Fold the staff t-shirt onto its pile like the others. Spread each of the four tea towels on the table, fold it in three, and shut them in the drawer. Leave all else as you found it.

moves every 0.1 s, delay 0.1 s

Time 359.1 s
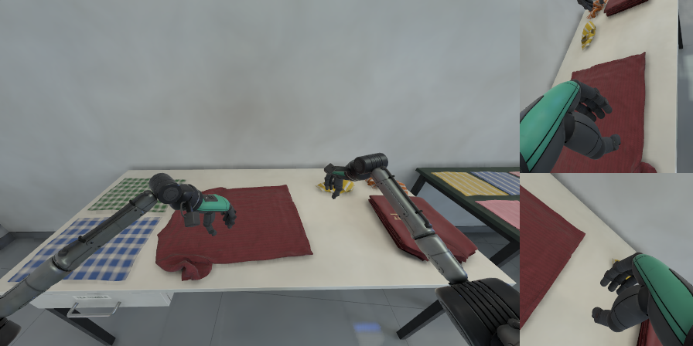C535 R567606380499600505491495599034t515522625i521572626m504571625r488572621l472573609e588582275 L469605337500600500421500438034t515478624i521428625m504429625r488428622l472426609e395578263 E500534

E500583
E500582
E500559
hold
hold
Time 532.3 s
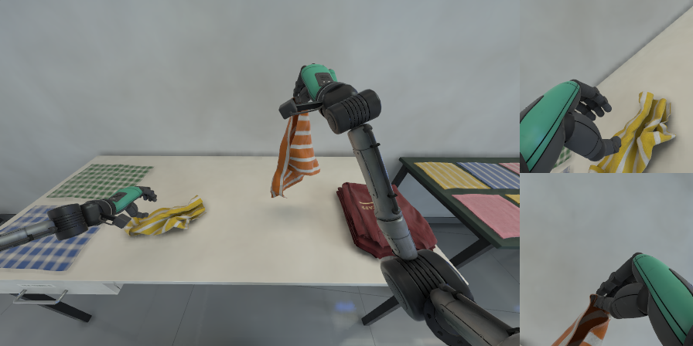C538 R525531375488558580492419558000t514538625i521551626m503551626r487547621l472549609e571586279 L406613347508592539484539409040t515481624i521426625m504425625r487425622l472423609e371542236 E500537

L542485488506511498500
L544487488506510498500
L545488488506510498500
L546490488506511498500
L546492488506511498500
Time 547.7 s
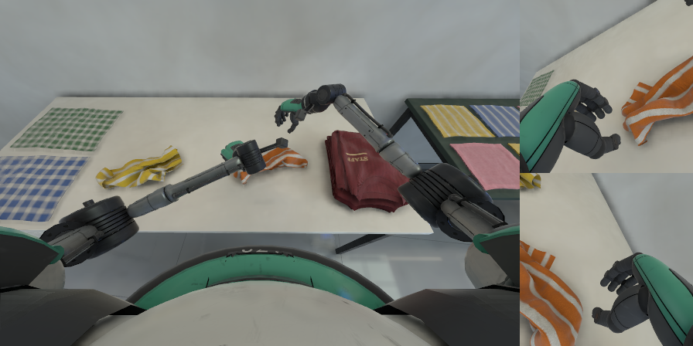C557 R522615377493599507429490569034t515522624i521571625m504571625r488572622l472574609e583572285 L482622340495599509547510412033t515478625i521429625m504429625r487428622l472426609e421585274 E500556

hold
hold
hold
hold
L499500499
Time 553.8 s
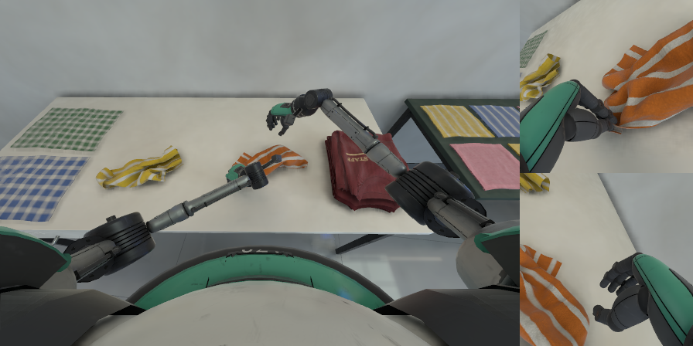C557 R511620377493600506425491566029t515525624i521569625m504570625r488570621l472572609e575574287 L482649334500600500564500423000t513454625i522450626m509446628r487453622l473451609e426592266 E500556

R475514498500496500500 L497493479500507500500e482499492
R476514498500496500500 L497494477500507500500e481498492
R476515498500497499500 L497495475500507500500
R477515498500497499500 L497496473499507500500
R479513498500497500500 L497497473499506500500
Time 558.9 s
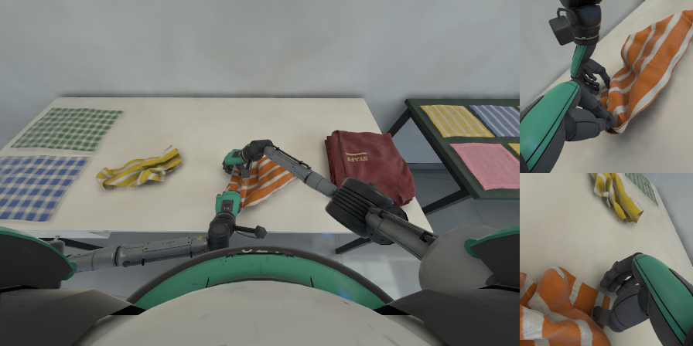C557 R471655350495600502405494531031t515524624i521569625m504570625r488570621l472572609e548582283 L478646311500595530500530405000t510451623i521454624m506444629r487453622l473451609e398582253 E500556

Rt500505500i500496500m500496500r500495500l500495500
Ri500496500m500496500r500495500l500495500
Rt499500500i500496500m500496500r500495500l500495500
Rt500499500i500496500m500496500r500495500l500495500
Ri500496500m500496500r500495500l501495500
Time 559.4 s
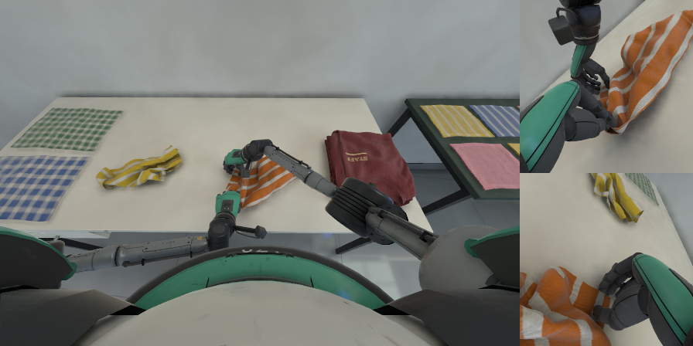C557 R471655350495600502405495531025t515525624i521565625m504565625r488563622l472566609e548582283 L478646311500595530500530405000t510451623i521454624m506444629r487453622l473451609e398582253 E500556

Ri500496500m500496500r500495500l501495500
Ri500495500m500496500r500495500l500495500
Ri500495500m500496500r500495500l500496500
Ri500495500m500496500r500495500l500496500
Ri500495500m500496500r500495500l500495500
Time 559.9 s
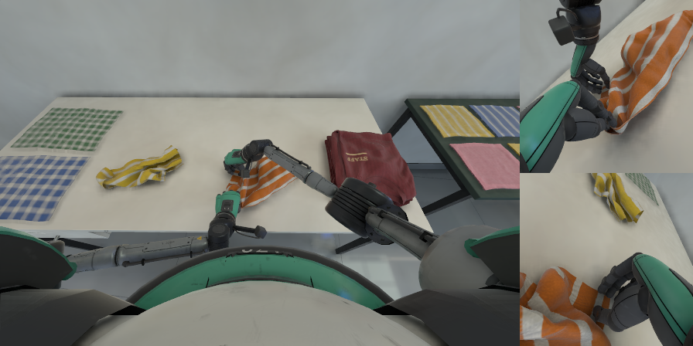C557 R471655350495600502405495531018t515525624i521557625m504558625r488555622l472558609e548582283 L478646311500595530500530405000t510451623i521454624m506444629r487453622l473451609e398582253 E500556

Ri500495500m500495500r500495500
Ri500495500m500495500r500495500l500495500
Ri500495499m500495500r500495500l500495500
Ri500494499m500495500l500495500
Rm500495500
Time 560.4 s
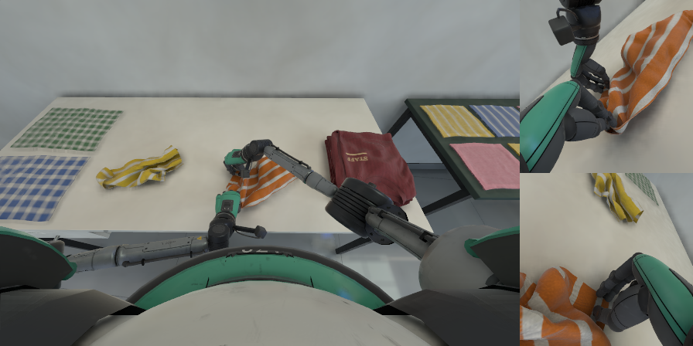C557 R471655350495600502405495531011t515525624i521550625m504552625r487548622l472551609e548582283 L478646311500595530500530405000t510451623i521454624m506444629r487453622l473451609e398582253 E500556

Rt500509499i499499499m500499499
Rt502523494i499492496m500496497
Rt503535488i498486494m501493496
Rt504532486i498486493m501492496
Rt504526488i498485492m501492496
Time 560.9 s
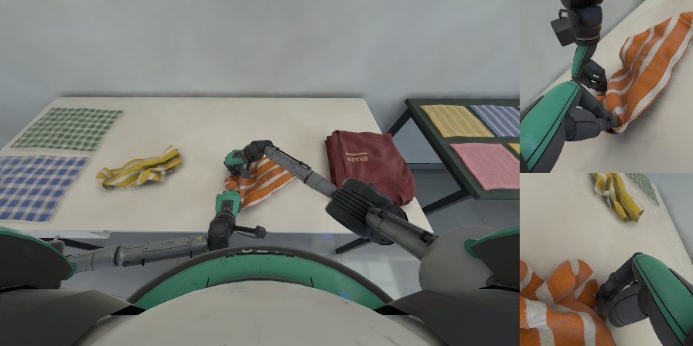C557 R471656349495600502405494531000t513540621i521545624m505545623r487547622l472549609e548582283 L478646310500595530500530405000t510451623i521454624m506444629r487453622l473451609e398582252 E500556

Rt506525488i497484491m500493497
hold
Rt505525488
hold
R501503499m499492496 L500500500
R501500499
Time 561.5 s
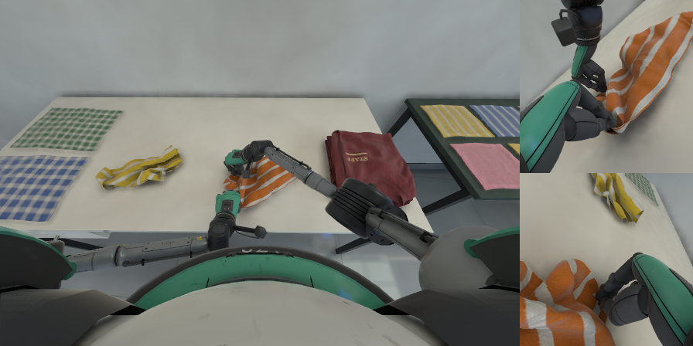C557 R471655349494600502405494531000t514541621i521545624m506545624r487547622l472549609e548582283 L478646310500595530500530405000t510451623i521454624m506444629r487453622l473451609e398582252 E500556

R500495500t505525488
R500487503500501500500t505525488
R500479507500502500500
R502476511500504501500i497483491
R502476514500507501500e508493507
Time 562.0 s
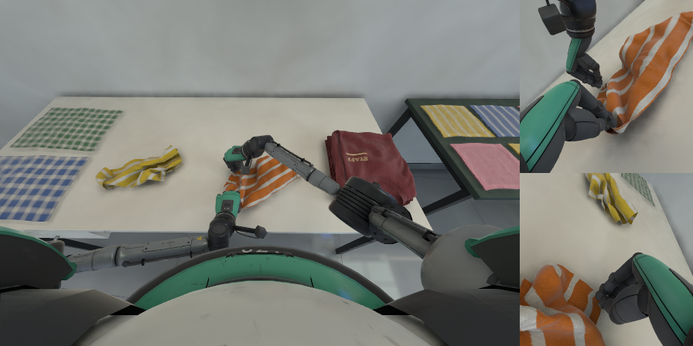C557 R471650351494600502406494533000t513543621i522546624m503544624r487547622l472549609e550582283 L478646310500595530500530405000t510451623i521454624m506444629r487453622l473451609e398582252 E500556

R504479517501508501500
R504482519501508501500i498485492m502497496r500504500l500504500
R503489513
Ri498485492
Rt504515493i499489495m500497498
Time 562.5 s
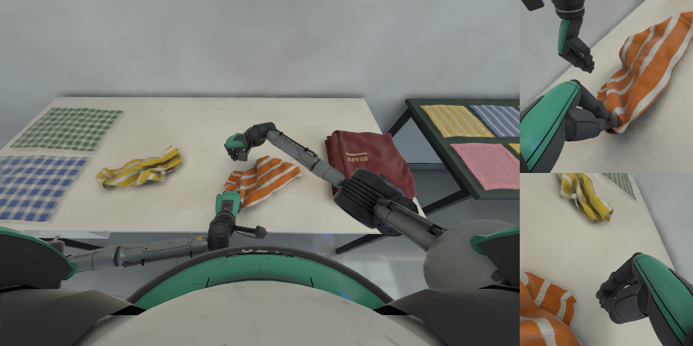C557 R472641359493600503410492543000t514544621i521548625m505548624r487550622l472552609e552579286 L478646310500595530500530405000t510451623i521454624m506444629r487453622l473451609e398582252 E500556

R500500499t503510495i500492496m499498499r500501500l500501500
R501500495500499499500t501501498i500500499m499505500r500506500l500506501
R503502491499498499500t500488502i502515503m499512502r500511500l499509501
R505505485499497498500t500481503i500520502m499515502r500514500l500511500
R506508482498496497500i500517501m500514501r500508500l501512499
R504511481498495497500i499508499m500510500r500507500l501507499
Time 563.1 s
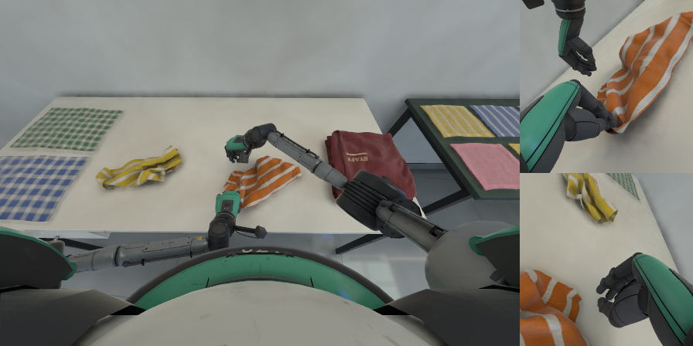C557 R474643354495600503409495540017t514530623i523564627m503561626r487563622l472563610e555581284 L478646310500595530500530405000t510451623i521454624m506444629r487453622l473451609e398582252 E500556

R502513485499495497500t500497501i499502499l501505500
R501517487499495498500l500502500
R500517491499495499500t501501500m501500500
R500514494
R500509497500498500500i499499500
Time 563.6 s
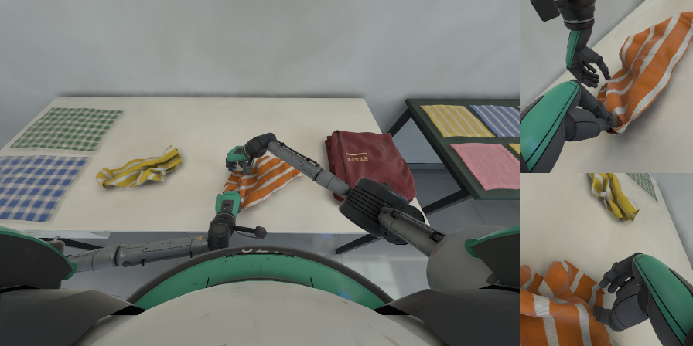C557 R475650347499600500405499532028t514525624i522568626m504568626r487568622l472570609e555583283 L478646310500595530500530405000t510451623i521454624m506444629r487453622l473451609e398582252 E500556

Rt500501501
hold
R500500500
hold
R499501500
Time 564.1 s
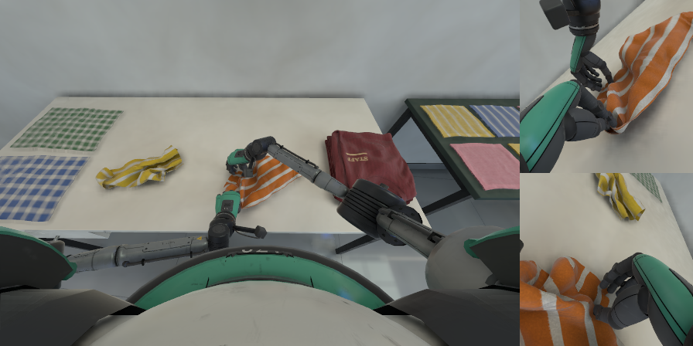C557 R475652347499600500405499531026t515526625i521567626m504568625r487568622l472570609e554583282 L478646310500595530500530405000t510451623i521454624m506444629r487453622l473451609e398582252 E500556

R499504500
R498508499
R498510499
R498509499
hold
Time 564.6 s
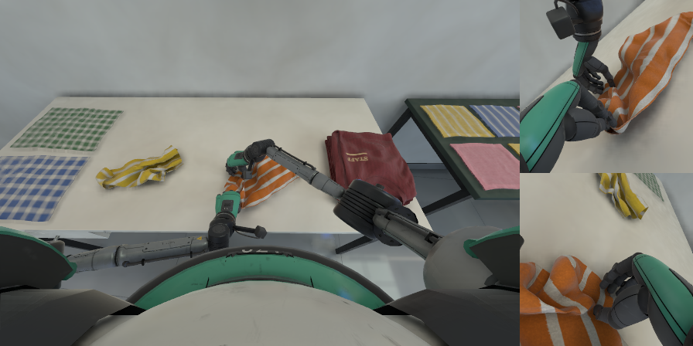C557 R474655347499600500405499531027t515526625i521567626m504568625r487568622l472570609e552583282 L478646310500595530500530405000t510451623i521454624m506444629r487453622l473451609e398582252 E500556

R500505499
Rt501501499
Rt501502499
Rt501507500i500495500m500496500r500496500l500496500
R501505499t501505500i500494500m500495500r500495500l500495500
Rt501500500i500493500m500494500r500495500l500495500
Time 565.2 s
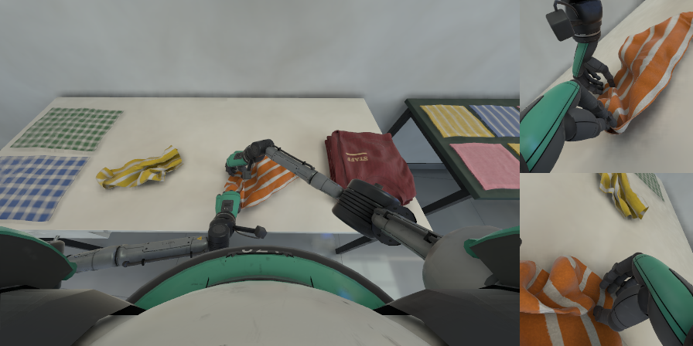C557 R474655347499600500405499531025t515526625i521565626m504566626r487566622l472568609e552583283 L478646310500595530500530405000t510451623i521454624m506444629r487453622l473451609e398582253 E500556

Ri500493500m500494500r500495500l500495500
Ri500493500m500494500r500495500l500495500
Ri500492499m500494500r500495500l500495500
Ri500492499m500494500r500495500l500495500
Ri500492499m500494500r500495500l500495500
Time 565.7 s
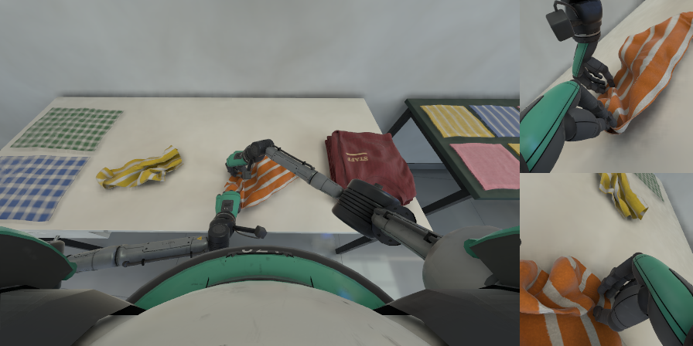C557 R474655347499600500405499531017t515524624i521556626m504557626r487558622l472560609e552583283 L478646310500595530500530405000t510451623i521454624m506444629r487453622l473451609e398582252 E500556

Ri500493499m500494499r500494500l500495500
Ri500494498m500493499r500494500l501495500
Rt501505500i500497499m500498499r500494500l501494500
Rt502519496i499490496m500497498r500495500l500495500
Rt503532490i498484493m501494496
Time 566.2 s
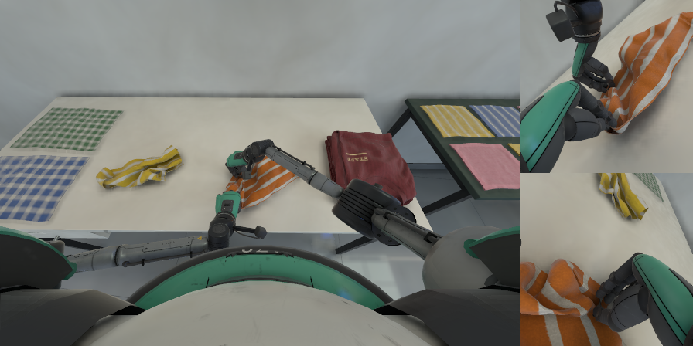C557 R473655347499600500405499531010t515524624i521550625m504549625r487550622l472553609e552583283 L478646310500595530500530405000t510451623i521454624m506444629r487453622l473451609e398582252 E500556

Rt504536485i497480490m501491496l500498500
hold
Rt504523489i497484491m500493497
Rt505523489m500492496
Rt505524489
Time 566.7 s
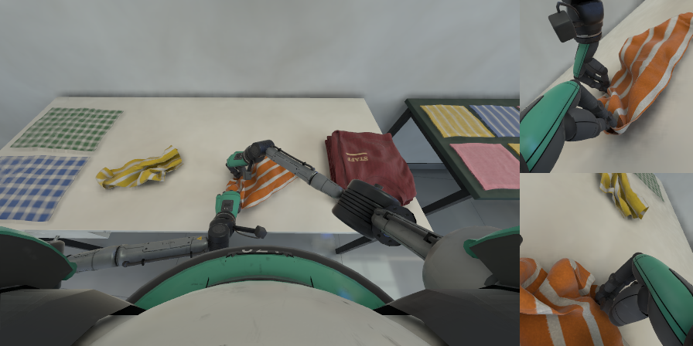C557 R474655347499600500405498531000t513542621i521545624m504545624r487547622l472549609e552583282 L478646310500595530500530405000t510451623i521454624m506444629r487453622l473451609e398582252 E500556

hold
Rm501492496
R500500500500500500500
hold
Rt506523488
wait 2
R499498500
R499496501t505518491i497489494m501497497r500504500l499503500
